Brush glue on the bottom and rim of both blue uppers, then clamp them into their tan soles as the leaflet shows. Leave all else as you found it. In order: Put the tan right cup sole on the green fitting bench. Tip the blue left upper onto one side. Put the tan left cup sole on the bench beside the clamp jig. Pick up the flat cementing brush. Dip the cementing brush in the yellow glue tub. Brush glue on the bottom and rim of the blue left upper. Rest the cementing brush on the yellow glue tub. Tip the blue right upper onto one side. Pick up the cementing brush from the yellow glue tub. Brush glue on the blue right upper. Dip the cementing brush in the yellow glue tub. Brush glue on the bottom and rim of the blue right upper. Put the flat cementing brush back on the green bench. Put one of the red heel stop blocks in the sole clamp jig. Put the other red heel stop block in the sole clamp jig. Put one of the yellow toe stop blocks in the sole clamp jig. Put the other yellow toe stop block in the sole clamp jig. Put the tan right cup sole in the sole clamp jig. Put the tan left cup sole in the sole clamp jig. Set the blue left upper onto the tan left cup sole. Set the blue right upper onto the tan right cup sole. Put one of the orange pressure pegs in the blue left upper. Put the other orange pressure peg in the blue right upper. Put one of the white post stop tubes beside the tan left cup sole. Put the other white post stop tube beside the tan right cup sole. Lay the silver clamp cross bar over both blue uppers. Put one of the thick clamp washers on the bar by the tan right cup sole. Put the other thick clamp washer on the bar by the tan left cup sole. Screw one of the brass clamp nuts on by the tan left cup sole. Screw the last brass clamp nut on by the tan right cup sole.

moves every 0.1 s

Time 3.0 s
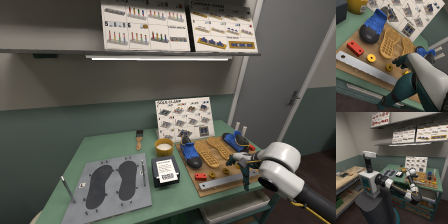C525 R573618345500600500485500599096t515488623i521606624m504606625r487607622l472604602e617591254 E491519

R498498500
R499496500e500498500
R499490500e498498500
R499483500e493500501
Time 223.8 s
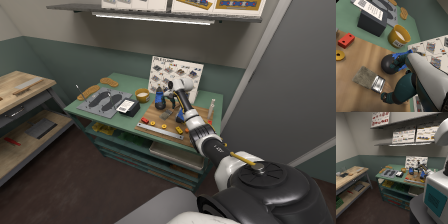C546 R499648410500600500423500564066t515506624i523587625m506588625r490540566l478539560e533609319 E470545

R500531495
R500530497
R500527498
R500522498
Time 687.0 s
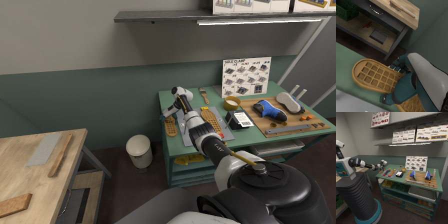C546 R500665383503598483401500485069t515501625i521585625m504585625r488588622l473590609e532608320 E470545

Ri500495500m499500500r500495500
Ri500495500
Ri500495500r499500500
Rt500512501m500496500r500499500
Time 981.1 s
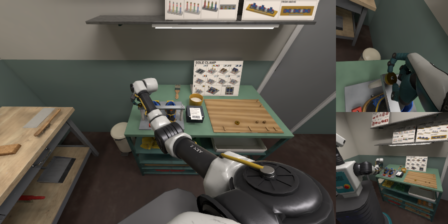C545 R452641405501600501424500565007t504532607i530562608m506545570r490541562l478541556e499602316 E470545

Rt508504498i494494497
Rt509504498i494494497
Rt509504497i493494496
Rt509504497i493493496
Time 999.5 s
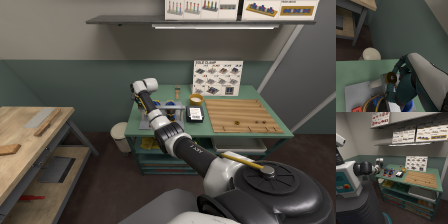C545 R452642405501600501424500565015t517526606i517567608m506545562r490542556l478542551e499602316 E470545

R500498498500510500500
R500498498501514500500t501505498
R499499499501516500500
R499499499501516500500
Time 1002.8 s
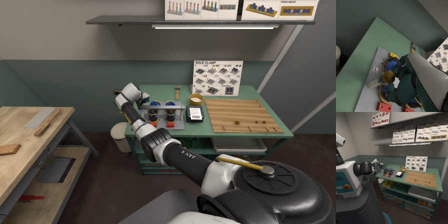C545 R454642404501600502518498598014t516526607i517566608m506545562r490543556l478542551e488601308 E470545

Rt500493501i499507499m500499505r500500503l500498504
Rt500497499i499504500m500499506r500499504l500499503
Rm500501507r500498507l501498506
Rt501501499m500500506r500499504
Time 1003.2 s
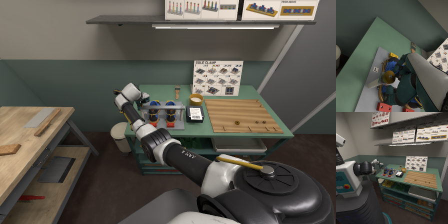C545 R454642404501600502518498598022t516521607i517572608m506544568r490541560l478540555e488601308 E470545

Rm500500505r499501504l500500503
R500498499m500499504r500500502l500500502
Rr500500502l500500502
hold
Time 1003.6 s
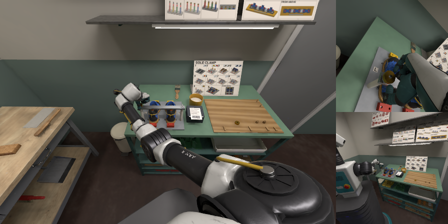C545 R454642404501600501518498598021t517522606i517572608m506543574r490541565l479539559e488601308 E470545

Rr500499501
Rr500499501
R499498498500493500500
R498498497500482500500r500500501
R497499496500474499500
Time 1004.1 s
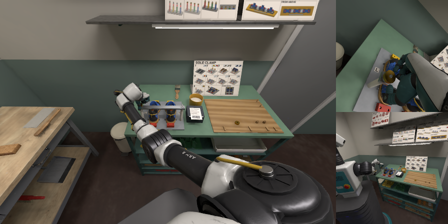C545 R454642404501600501507499600021t517522606i517572608m506543574r490540566l479539559e489603308 E470545

R497498496500471499500
R498498496499473500500
R499498497499475500500
R499498496500476500500
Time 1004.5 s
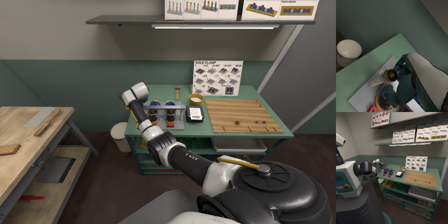C545 R453642403501600501468500595022t517522606i516574608m506543574r490540566l479539559e493606308 E470545

R498498496500476500500
R498498496500476500500i501497499
R498498497500476500500
R499498496500476500500i501495498
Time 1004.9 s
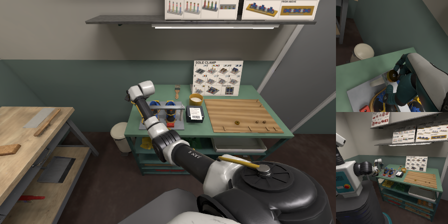C545 R453642402501600501438500579023t517521606i516575609m506543574r490540566l479539559e497606311 E470545

R500498498500506500500i501494498
hold
R501498498i500494498
hold
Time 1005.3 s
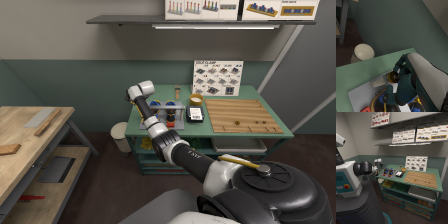C545 R453641402501600501442500581022t517522606i517574608m506543574r490540566l479539559e497606310 E470545

hold
R503498499500503500500t498492503i499503503
R503498498500504500500t498491505i499505505
R503498498501505500500t498492504i498507505
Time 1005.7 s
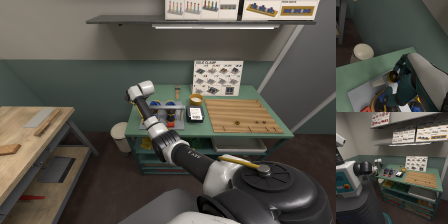C545 R453641402501600501444500583029t516516609i516576611m506543574r490540566l479539559e497607310 E470545

R500499498501505500500i499506503
R499498499500505500500t500498501
R498498499500505500500i500502500
R499498499500505499500i500500499
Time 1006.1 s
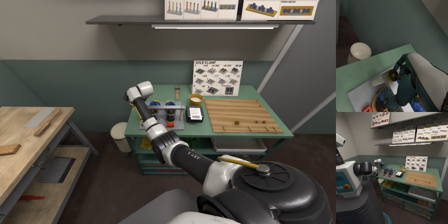C545 R453641402501600501449499586036t515512611i515582613m506543574r490540566l479539559e496607309 E470545

R500498499500504500500
R500497499500504500500
hold
hold
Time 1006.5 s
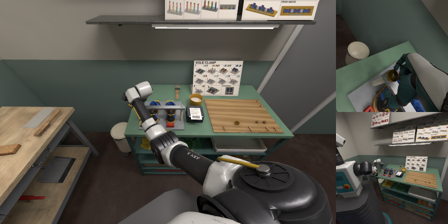C545 R453641402501600501454500589036t515512612i515582613m506543574r490540566l479539559e495607309 E470545

hold
hold
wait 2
R500498498500497500500
R499498498500490500500
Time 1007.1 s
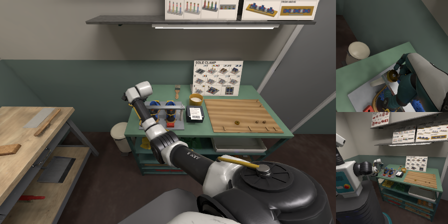C545 R453641402501600501451500587036t515512612i515582613m506543574r490540566l479539559e495607309 E470545

R499498498500485500500
R499498499500483500500
R500499499500483500500
R499499498500482500500
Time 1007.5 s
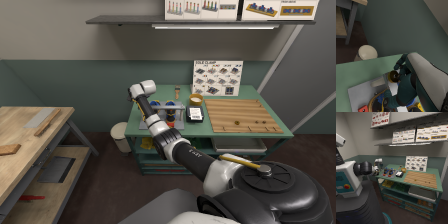C545 R452642402501600501432500573036t515512612i515582613m506543574r490540566l479539559e498606312 E470545

R499498498500486500500
R499497498500492500500
R500498498
hold
hold
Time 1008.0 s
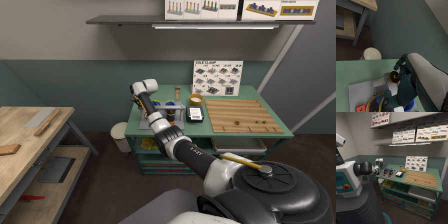C545 R452641402501600501424500565036t515512612i515582613m506543574r490540566l479539559e499604314 E470545

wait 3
Rt501505495i501495495
hold
Rt501504496i501496496
Rt501504498i501497499
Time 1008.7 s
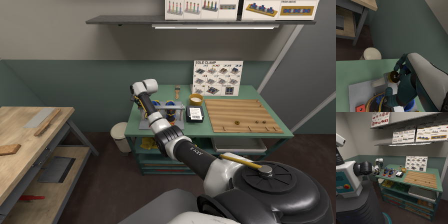C545 R452641402501600501424500565028t516517607i516577608m506543574r490540566l479539559e499604314 E470545

Rt501505500i501495500
Rt500505500
Ri499500500
Rt500502500i500501500
hold
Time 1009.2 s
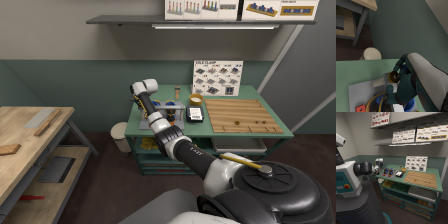C545 R452641402501600501424500565022t517523607i516575608m506543574r490540566l479539559e499604314 E470545

Rt500501500
Rt501503500
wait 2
Rt500502500
hold
Rt499500500
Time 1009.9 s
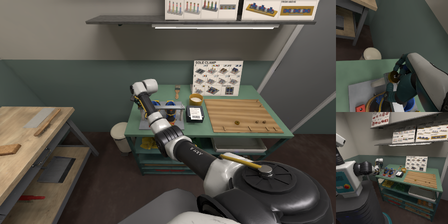C545 R452641402501600501424500565018t517526607i517575608m506543574r490540566l479539559e499604314 E470545

Rt499498499i500497499r500500499
Rt500501498i501494498m500500497r500500497l500500498
Rt501504498i501492497l501500497
Ri501493498m500500497r500500497
Rt501504499i501493498m500500497r500500497l501501497
Rm500500497r500500497
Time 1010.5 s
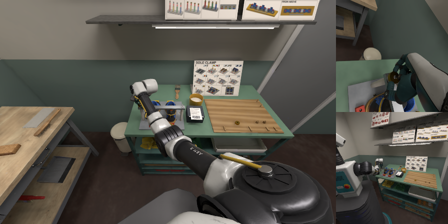C545 R452642402501600501424500565013t518529605i517572607m506544570r490540562l479540556e499604314 E470545

R500498497t500502500m500500497r500500497l500500498
R500498498t500502500i501493498m500500497r500500497l500500498
Rt500503500m500500497l500500498
Ri501492498m500500497r500501497l500501498
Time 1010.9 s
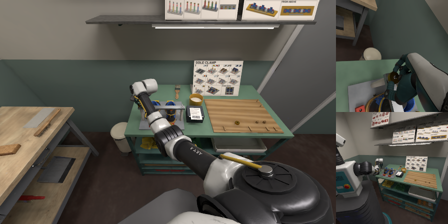C545 R452641402501600501424500565013t518530605i517571608m507544566r490540559l479540553e499604314 E470545

Rm500500497l500501498
Rm500501498
R500499498m500501498r499501499l500501499
Rm500501499
Rr499502499
R500499499
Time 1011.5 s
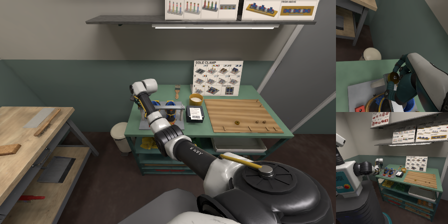C545 R452641402501600501424500565013t517530606i517571608m507545563r490542556l478542551e499604314 E470545

hold
hold
R500499498500501500500
R500499498500509500500
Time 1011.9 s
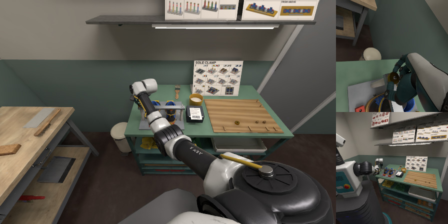C545 R452641403501600501425500567014t517529606i517571608m507545563r490543556l478542551e499603314 E470545

R500498499500518500500
R500498499501523500500
R501498499501523500500
R501497499501518500500
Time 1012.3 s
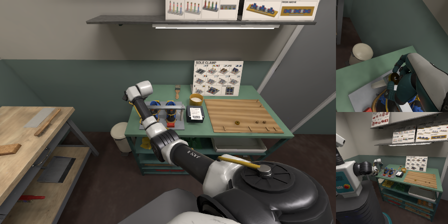C545 R452641403501600501449500586012t517530606i518570608m507545563r490543556l478542551e496606310 E470545

R501497500501513500500
R501497500500510500500
R501497500500509500500t501504498
R501497500501508500500
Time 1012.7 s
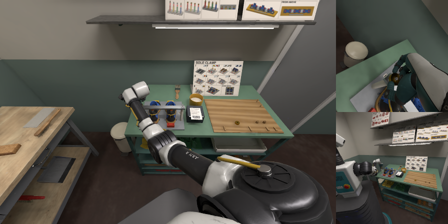C545 R451641403501600500461500592012t517530606i518569607m507545563r490543556l478542551e494605309 E470545

R500497499501508500500
R500497499501509500500
R501497500500509500500
R500497500500508500500t500505499i500493498
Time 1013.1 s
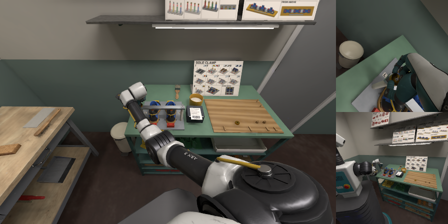C545 R450642403501600501472500596010t519531605i518568607m507545563r490543556l478542551e492605308 E470545

R500497499501508500500
R500497499501508500500
R501497499500508500500i501494498
R501497500500513500500
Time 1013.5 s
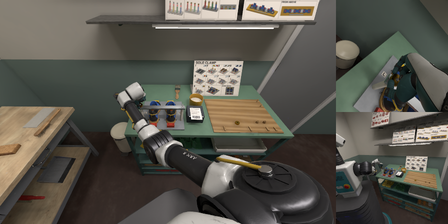C545 R450641403501600501483500599008t519533605i518566608m507545563r490543556l478542551e490604307 E470545

R501498501501520500500
R501498501501524500500t500503498
R502497501500525500500
R503497501500518500500t500505499i501494498
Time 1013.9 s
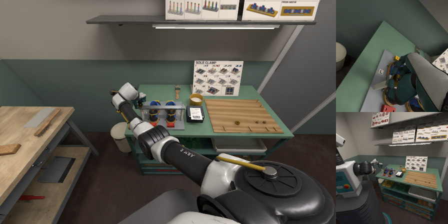C545 R449642404501600501515499599004t519535604i518564607m507545563r490543556l478542551e487598309 E470545

hold
Rt499504499i500495498
Rt499504499
Ri500495498
R501498498500500500500t499502500i500496498
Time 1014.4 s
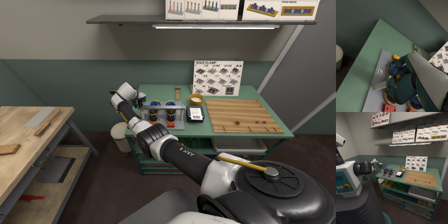C545 R449641404501600501518499598001t519538604i518562607m507545563r490543556l478542551e486596309 E470545

Rt498493505i499503502m500499504r500499502l501499502
Rt496481507i497515505m500499509r500498507l501499503
Rt498477507i497520505m500500508r500498506l500499505
Rt497482503i497520504m500500506l500499504
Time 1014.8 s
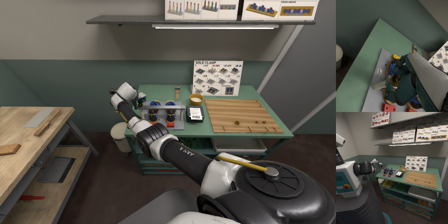C545 R449641404501600501519499598021t516522611i516574611m507544570r490541561l479541554e485596310 E470545

Rt499489501i499509502m500500504r500500502
Rt499495500i500502501r500500502l500500502
Rl500500502
Rr500500502
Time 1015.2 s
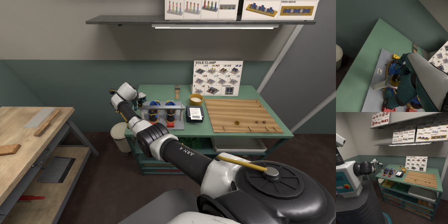C545 R449642404501600501518499598036t515512612i515582613m507544574r490541564l478540558e485596310 E470545

Rr500500502
hold
Rl501499501
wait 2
R501498498500493500500
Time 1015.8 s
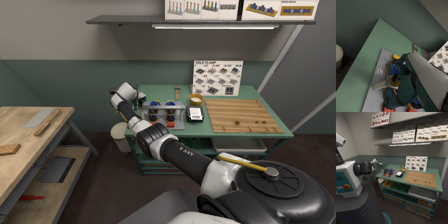C545 R449641404501600501518499598036t515512612i515582613m507544574r490541566l479539559e485596310 E470545

R503498497500485500500
R504498496500481500500
R504498496500480500500
R504498497500479499500
